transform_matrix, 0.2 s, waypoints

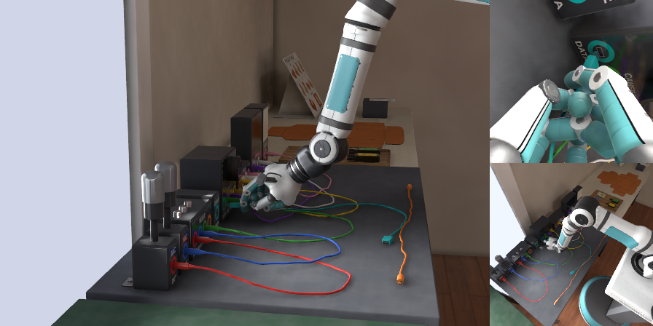R 725 32 31, 75 -18 -64, -3 -97 23, 15, tips 0 16 122, 6 -7 144, 2 10 144, 16 -12 100, 23 8 78. Base. Camera 407 1730 519, 18 -96 -21, -98 -19 0
matrix: 0.662 -0.031 0.749 0.725 0.154 -0.972 -0.176 0.032 0.734 0.232 -0.638 0.031; gripper: 0.015; thumb: 0.000 0.016 0.122; index: 0.006 -0.007 0.144; middle: 0.002 0.010 0.144; ring: 0.016 -0.012 0.100; little: 0.023 0.008 0.078
base: 0.000 0.000 0.000

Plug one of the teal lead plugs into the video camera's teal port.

matrix: 0.659 -0.036 0.751 0.725 0.161 -0.969 -0.188 0.032 0.734 0.245 -0.633 0.031; gripper: 0.023; thumb: 0.000 0.028 0.101; index: 0.006 -0.007 0.143; middle: 0.001 0.009 0.144; ring: 0.012 -0.017 0.093; little: 0.020 0.007 0.094
